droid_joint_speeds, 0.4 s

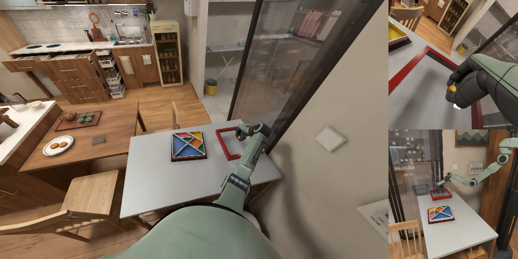R joints 24 38 68 28 -74 -42, 773 -189 122, 8 2 -100, 95 31 9, 13, tips 19 38 148, 31 70 150, 7 69 149, -13 50 69. Torso joints 717. Base. Camera 109 15 848, 68 14 -72, 20 -98 0

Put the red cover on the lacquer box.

[-0.32, -0.29, 0.52, -0.25, -0.06, 0.47, 1.00, 0.000, 0.000, 0.000, 0.000, 0.000, 0.000, 0.000, 0.000, 0.000, 0.000, 0.000, 0.000, 0.000, 0.000, 0.000, 0.000]
